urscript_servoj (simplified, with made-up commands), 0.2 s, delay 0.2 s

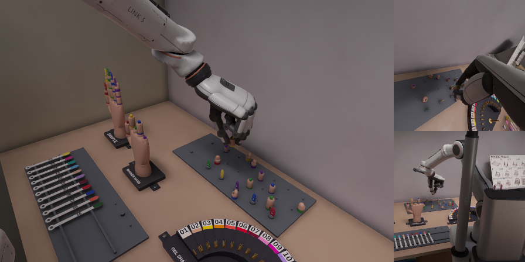R joints -34 37 88 -68 59 86, 698 276 155, 6 -3 -100, 83 -56 7, 2, tips 21 50 176, 23 82 177, 10 64 89, -14 61 79, -31 60 72. Torso joints 519. Base. Camera 372 -213 548, 34 77 -54, 92 -40 2
servoj([-0.5976, 0.6429, 1.5354, -1.1791, 1.0277, 1.4947])
rq_move(251)
set_thumb([0.021, 0.050, 0.176])
set_index([0.023, 0.082, 0.177])
set_middle([0.010, 0.064, 0.089])
set_ring([-0.014, 0.061, 0.079])
set_little([-0.031, 0.060, 0.072])
set_torso([0.519])
set_base([0.000, 0.000, 0.0000])

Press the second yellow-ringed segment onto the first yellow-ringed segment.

servoj([-0.7610, 0.5088, 1.6387, -1.1646, 1.1724, 1.5019])
rq_move(254)
set_thumb([0.022, 0.063, 0.172])
set_index([0.024, 0.071, 0.173])
set_ring([-0.015, 0.060, 0.080])
